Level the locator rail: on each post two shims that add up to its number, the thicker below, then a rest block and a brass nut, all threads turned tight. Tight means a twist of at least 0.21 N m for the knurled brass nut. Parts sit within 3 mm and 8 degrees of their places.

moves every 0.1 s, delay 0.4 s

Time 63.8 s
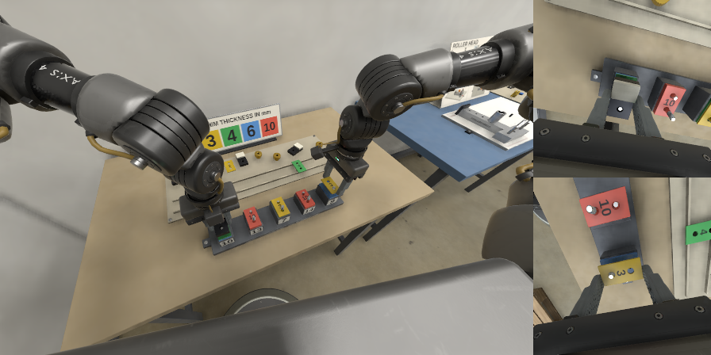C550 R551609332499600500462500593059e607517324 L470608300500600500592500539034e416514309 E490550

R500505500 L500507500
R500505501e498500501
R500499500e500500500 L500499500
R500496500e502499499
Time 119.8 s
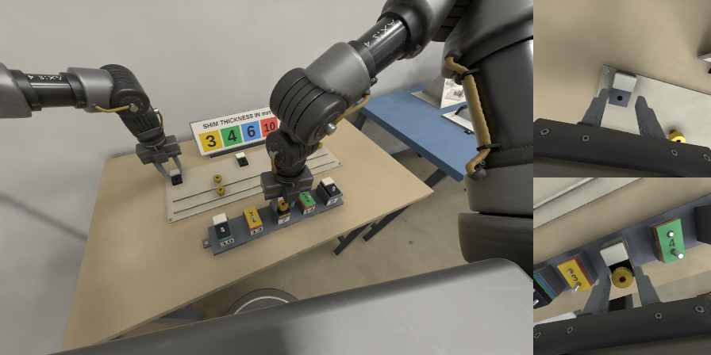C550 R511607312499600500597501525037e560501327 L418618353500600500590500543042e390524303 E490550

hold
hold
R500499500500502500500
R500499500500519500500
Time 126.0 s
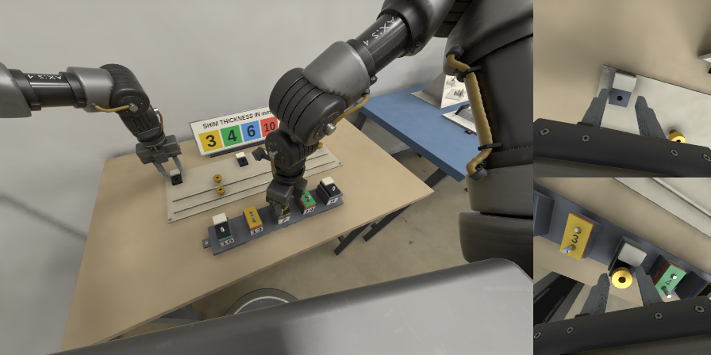C550 R511607312500600500547500588042e559500327 L418618353500600500590500543042e390524303 E490550

R486485524500473500500e499493495
R481494534500461500500e491500499
R478501538500457500500e485505502
R478505539500456500500e480508504
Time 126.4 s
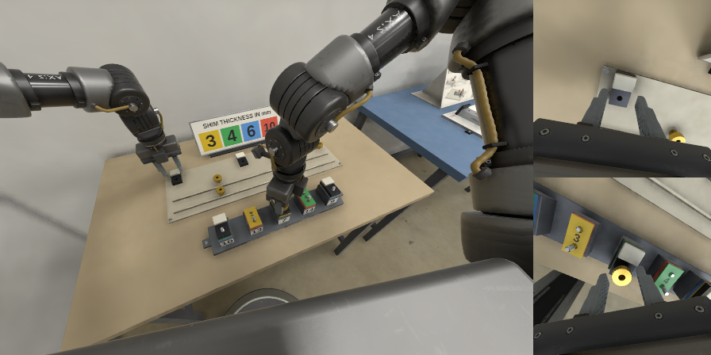C550 R511602313500600500545500590042e561496324 L418618353500600500590500543042e390524303 E490550

R478507539501456500500e477508503
R478508538501456500500e475508502
R478510538501456500500e472510502
R478510539501456501500e474515504
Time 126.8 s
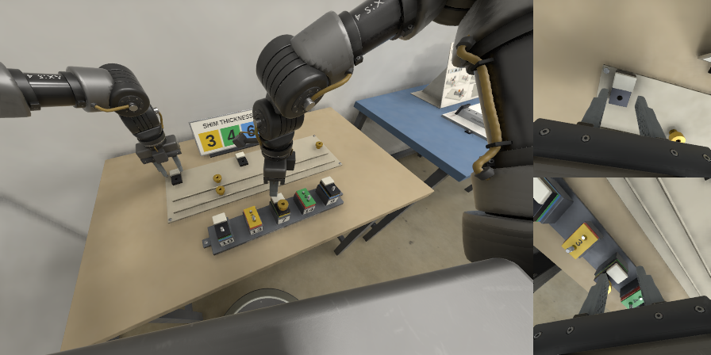C550 R503600327500600499491501600042e556497325 L418618353500600500590500543042e390524303 E490550

R478511539501456501500e476522507
R478512538501457500500e475527508
R479512539501456500500e473530508
R478511539501456500500e471533506
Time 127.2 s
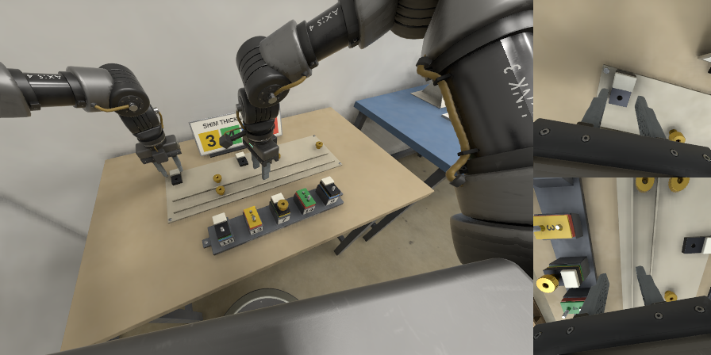C550 R494604344500600499433501574042e544502326 L418618353500600500590500543042e390524303 E490550

R478512538501456500500e466536502
R480514534501460500500e465537499
R484516528501468500500e467536497
R489516519500478500500e475530496
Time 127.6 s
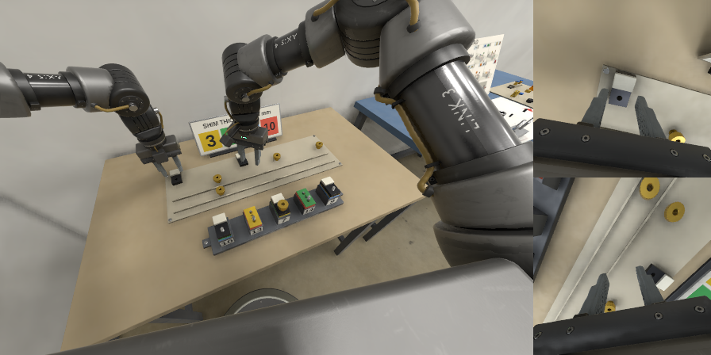C550 R486608358500600499404500527042e536511328 L418618353500600500590500543042e390524303 E490550

R494515510500488500500e486522498
R497511504501495500500e494514500
hold
hold
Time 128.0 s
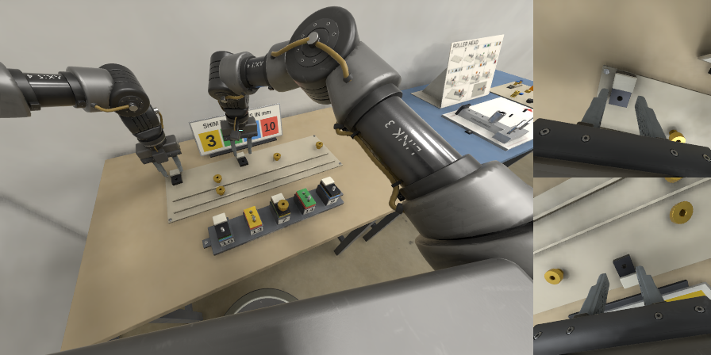C550 R477614373500600499406500467042e519529328 L418618353500600500590500543042e390524303 E490550

R500500500500500500500
hold
hold
R500505500 L500505500500501500500
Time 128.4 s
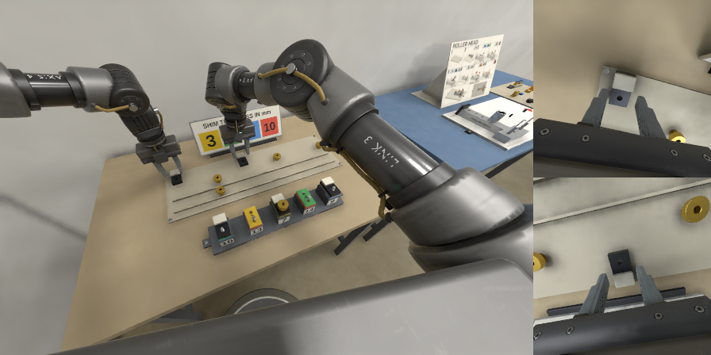C550 R476618375500600500409500460042e517533328 L418618353500600500590500543042e390524303 E490550

R500510500 L499511500
R500515500 L499515500
R500516500 L499516501
R500513500 L500513500
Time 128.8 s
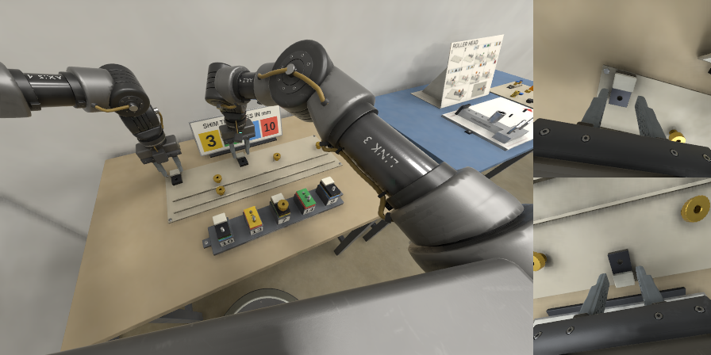C550 R476618375500600500409500460042e517533328 L418618353500600500590500543042e390524303 E490550

R501508500e501510503 L500508500
R501503500 L501503500
hold
hold
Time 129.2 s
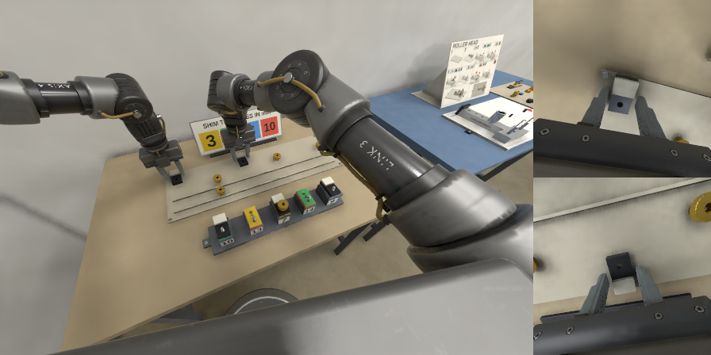C550 R476624375500600500409500460042e517538328 L418625353500600499591500542042e390529304 E490550

hold
R500500500500500500460 L500500499500500500460
R500500500500500500460 L500500499500500500460
R500500500500500500460 L500499500500500500460
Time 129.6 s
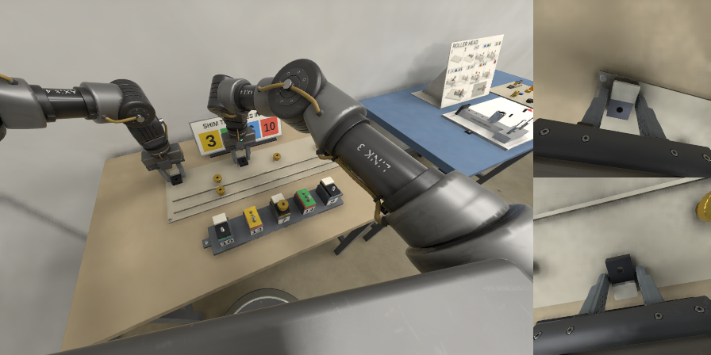C550 R476626376500600500409500460042e517540329 L418626353500600500591500542042e390529305 E490550

L500499500500500500490
L500499500500500500490
R500500499500500500464 L500499500500500500490
hold
hold
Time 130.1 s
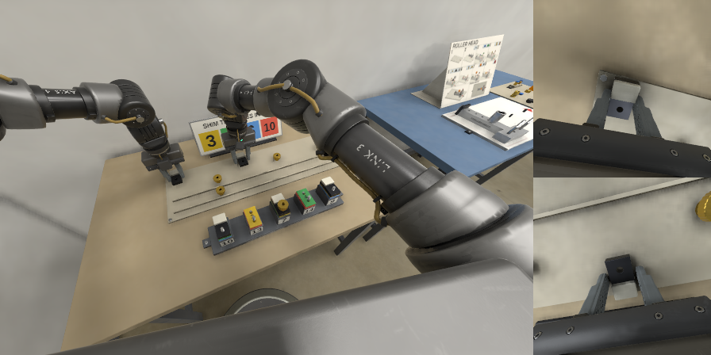C550 R476626376500600500409500460036e517540328 L418626353500600500591500542034e390529305 E490550

R500494500 L501493499
R500484500 L501482499
R504472496 L506470496
R510462490 L516460489
R520463482 L529463481500501500500
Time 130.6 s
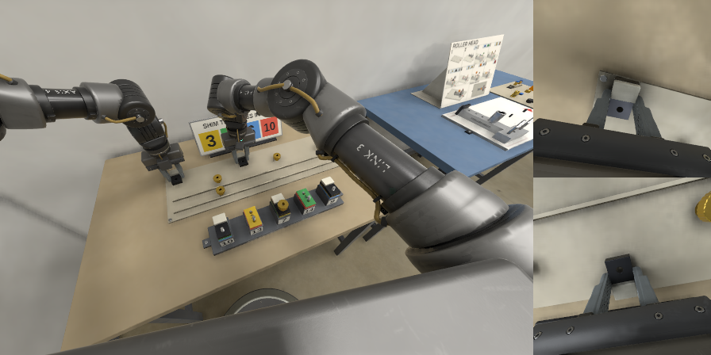C550 R476626375500600500409500460034e517539328 L418626353500600499591500542034e390529304 E490550

R529474473500501501500 L540476475
R535484467 L546487472e514486502
R536488466 L548490471500501500500
R536489465 L548490470
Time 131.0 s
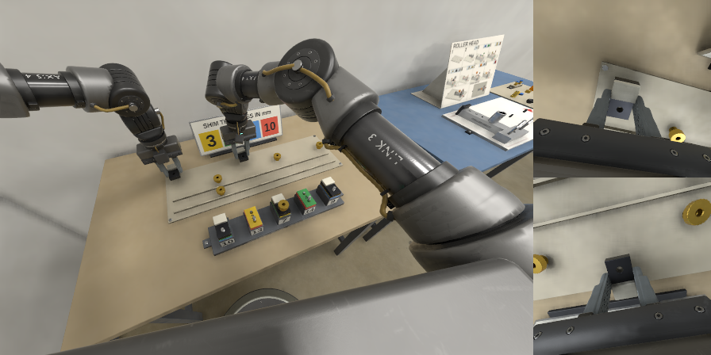C551 R478614373500600500409500460034e526527330 L423613350500600500591500542034e391520302 E490550

R536489464e545484501 L546490470500501500500
R536490464 L546490470
R536490465499501499500 L548490470499501500500
R536490465 L548491470
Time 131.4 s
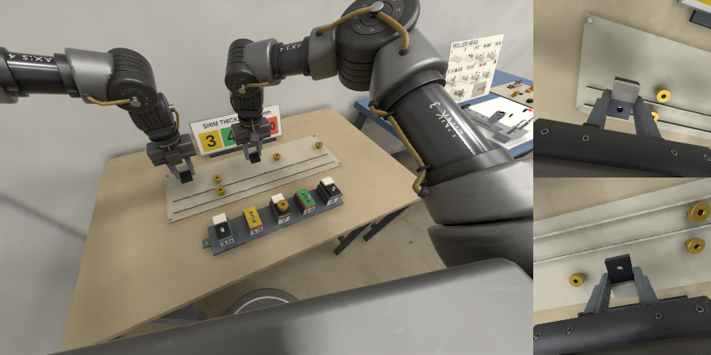C551 R492607359499600501408500460034e549518334 L441607338500600500591500541034e397515303 E490550

R537491466 L547492470
R537493464 L547493470500501499500e538491505
R536496464 L547495470e541491504
R533499467 L543498472
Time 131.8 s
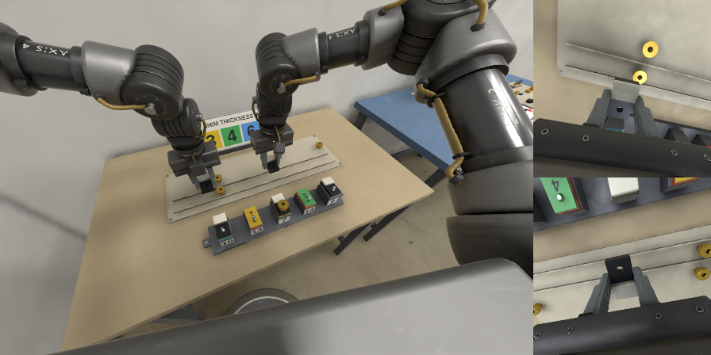C550 R507603345500600501408500461034e567512333 L461603326499600500592501540034e409511306 E490550

R527503473499501500500 L535502477500501500500
R519507482e516501496 L525506485
R510509490 L513509492
R504507495 L505507496
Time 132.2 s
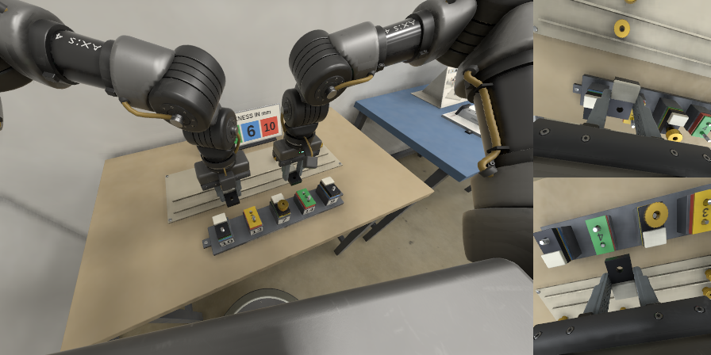C550 R522600330500600501408500461034e582510331 L481601313500600500592500539034e426508309 E490550

L501503498
hold
R500500499
hold
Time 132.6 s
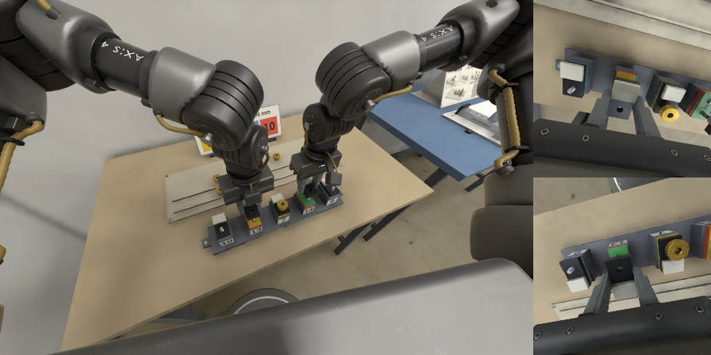C550 R530603324500600500408500462034e586511330 L490603308500600500592500538034e433510310 E490550

L500501500
R499502500 L500502500
R499504500500499500500 L500503500499499500500
R500504500 L500504500
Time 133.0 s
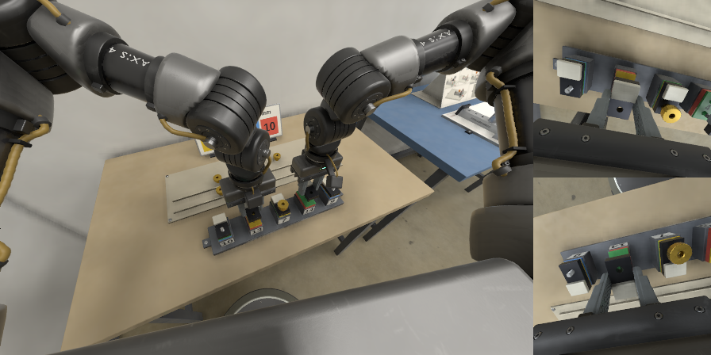C550 R530604323500600500408500462034e586512330 L490604307500600500592500538034e434510310 E490550

R500504500 L500505500
R500505500 L500505500
R500505500 L500505499
R500505499 L500505499
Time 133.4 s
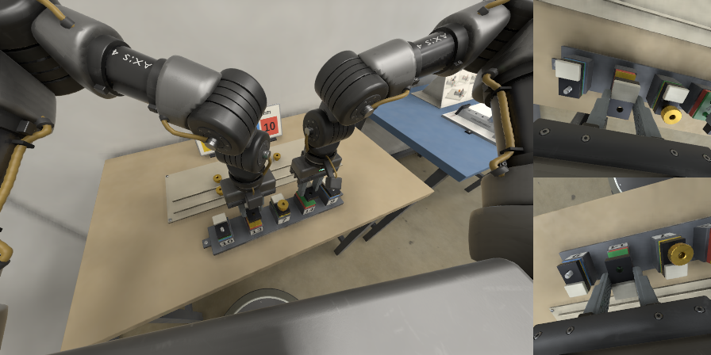C550 R530605324500600500408500461034e586513331 L490605307500600499592500539034e434512311 E490550

R500505499 L500505500
R500505500 L500504500
R500504500 L500504500
R500504499 L500505499
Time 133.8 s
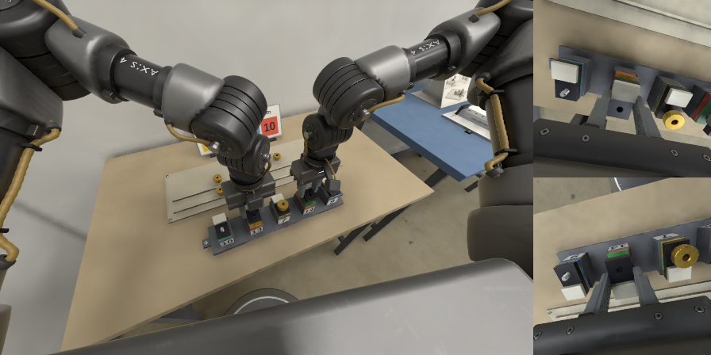C550 R530607324500600500408500461034e586515332 L490608307500600499592501539034e434514311 E490550

R500505499 L500505499
R500505500 L499505500
R500503500 L499503500
L500501500
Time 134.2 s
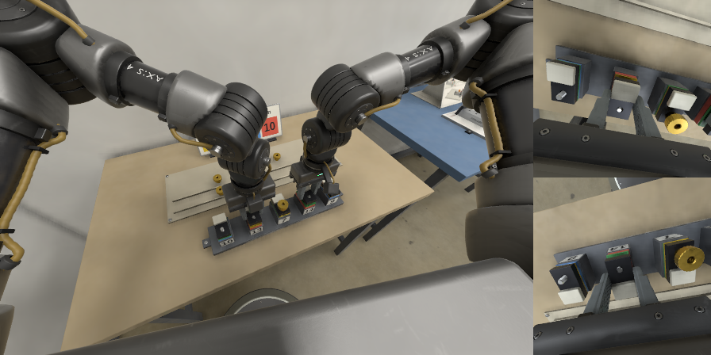C550 R530610324500600500408500461034e585516332 L491610307500600499592500539034e435515312 E490550

hold
hold
R500501500500500500510 L500500499500500500510
R500501500500500500508 L500500499500500500508
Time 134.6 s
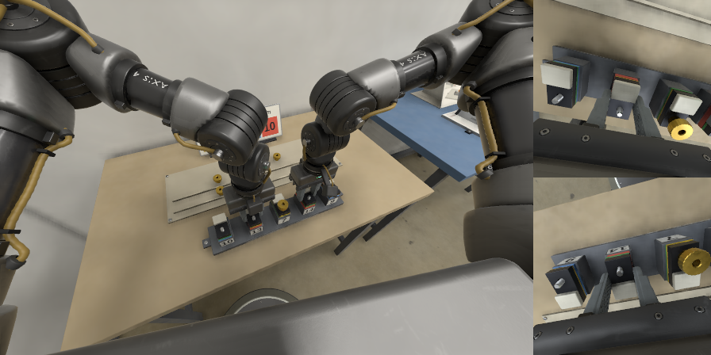C550 R530612324500600500408500461034e585518333 L490612307500600499592500539034e435517313 E490550

hold
hold
hold
L500500500
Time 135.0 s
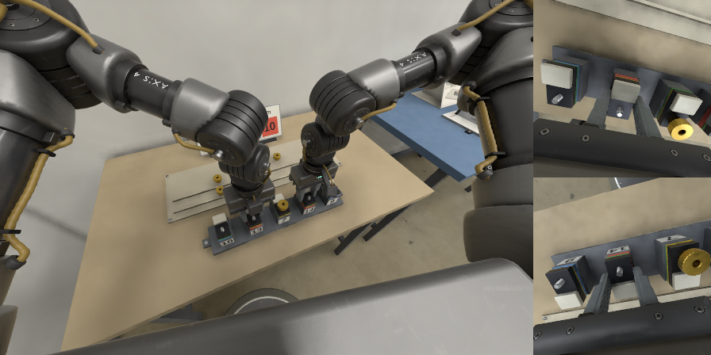C550 R530612324500600500408500461034e585518333 L490612307500600500592500539042e435517313 E490550

R500498499 L500494500
R500495500 L500483500
R500491500 L496473504500494500500
R500487500 L490468509500484500500
R499486499 L483475516500473500500
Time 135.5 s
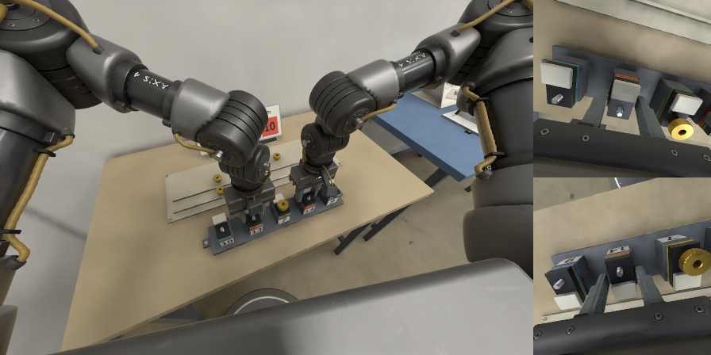C550 R530612324500600500408500461042e585518333 L490612307500600499592500539042e435516313 E490550

R499486500 L478489522500463500500e477496496
R500486500 L474502526500458500500e477505500
R500485501 L473507527500457500500e477509501
R500486500 L474511526500457500500e482504499
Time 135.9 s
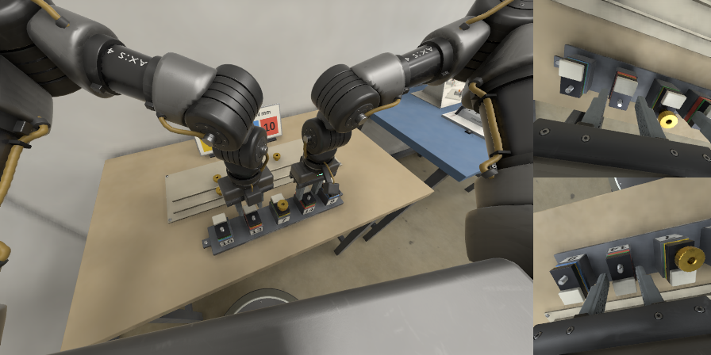C550 R530608324500600500408500461042e586515332 L488601310500600500585500553042e428509309 E490550

R500489500 L475514525500457500500e484506499
R500492499 L474517526501456500500e483513502
R500495500 L474520526500457500500
R500497501 L476522524500461500500
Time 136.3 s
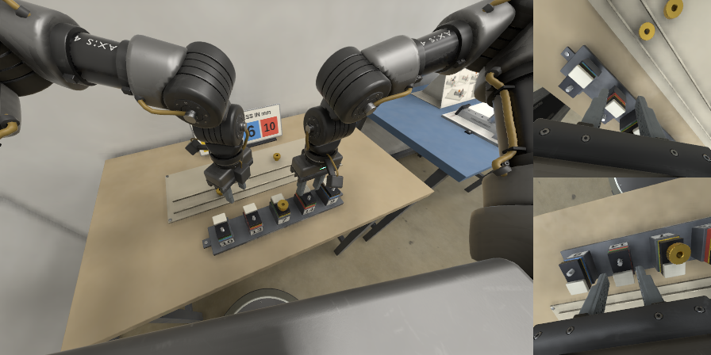C551 R530602324500600500408500461042e587510329 L477601321500600499539500592042e419511309 E490550

L481523519500469501500
L487520513501479501500
L494516506501489500500
R500499499 L498510502501496500500
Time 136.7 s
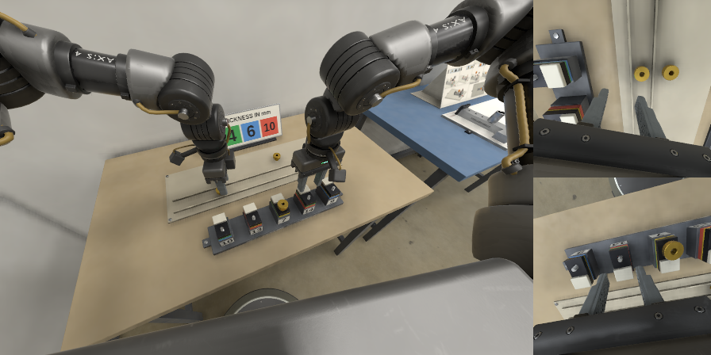C550 R530599324500600500408500461042e587509328 L466609332501600499476501597042e412519311 E490550

L499505500500499500500
hold
hold
hold
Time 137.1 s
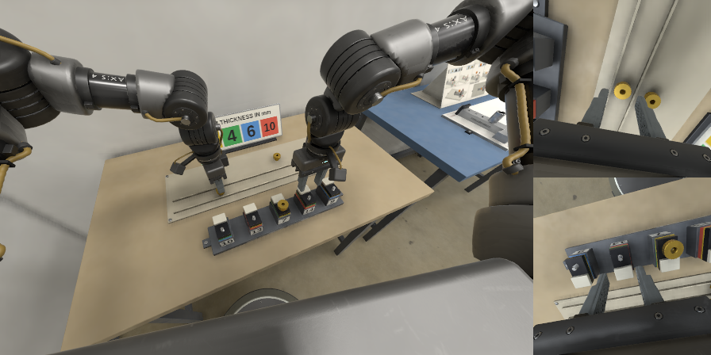C550 R530599324500600500408500461042e587508328 L461617336500600500451500587042e410525312 E490550

L500503500
L499507499
L499511499
L500512499
L500510500
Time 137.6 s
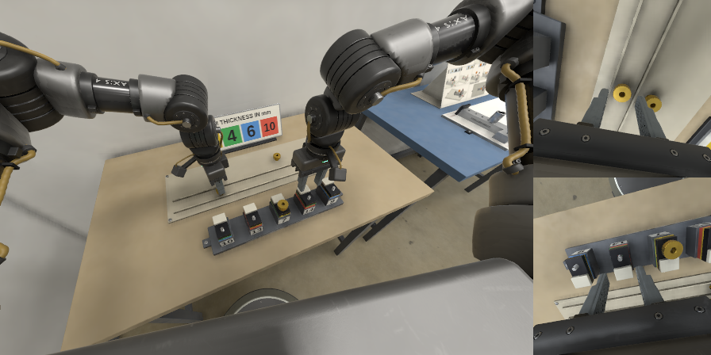C550 R530598324500600500408500461042e587508328 L461618336500600500451500587042e410526312 E490550

L500506500
L500503500
hold
hold
